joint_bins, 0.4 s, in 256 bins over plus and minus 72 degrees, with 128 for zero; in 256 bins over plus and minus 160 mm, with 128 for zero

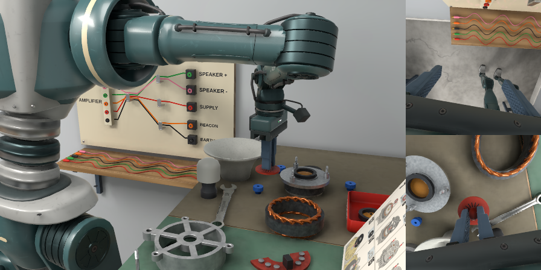R joints 89 84 -110 119 -100 72 126, 343 -384 102, 1 0 -100, -100 0 -1, 15. L joints 73 -23 59 101 103 116 110, 442 372 251, 0 0 -100, 0 -100 0, 110. Torso joints 495. Base. Camera -543 -737 481, 81 49 -31, 51 -86 -2

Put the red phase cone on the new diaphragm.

129 115 135 97 140 133 108 23 128 128 128 128 128 128 128 255 128 128 128 128
